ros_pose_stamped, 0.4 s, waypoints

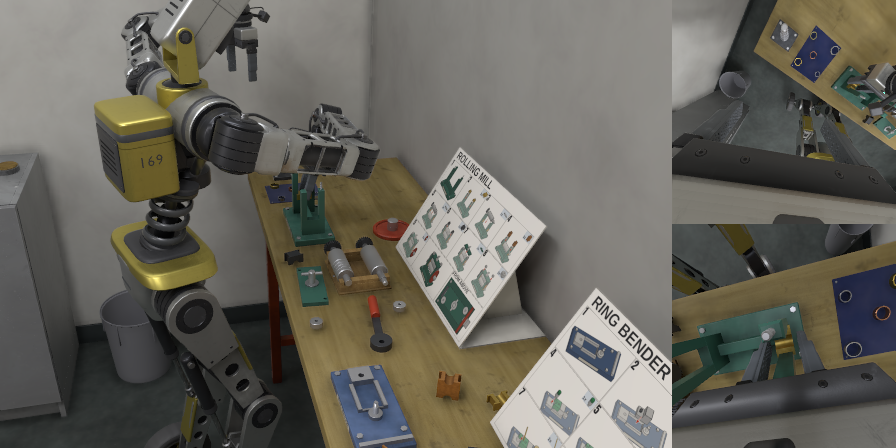R 381 95 75, -27 12 -96, 35 94 2, 36. L 339 342 342, 0 0 -100, 0 -100 0, 110. Base. Camera -437 -1276 815, 49 74 -46, 83 -55 1
right_pose: {position: {x: 0.3806, y: 0.0951, z: 0.0751}, orientation: {x: -0.175, y: -0.973, z: -0.034, w: 0.145}}
right_gripper: {position: 0.0358}
left_pose: {position: {x: 0.3388, y: 0.3423, z: 0.3424}, orientation: {x: 1.000, y: 0.000, z: 0.000, w: 0.000}}
left_gripper: {position: 0.1100}
base: {forward: 0.0000, left: 0.0000, turn_left: 0.000}

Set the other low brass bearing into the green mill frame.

right_pose: {position: {x: 0.3803, y: 0.0889, z: 0.1755}, orientation: {x: -0.178, y: -0.973, z: -0.033, w: 0.146}}
right_gripper: {position: 0.0458}
base: {forward: -0.0002, left: 0.0000, turn_left: 0.000}
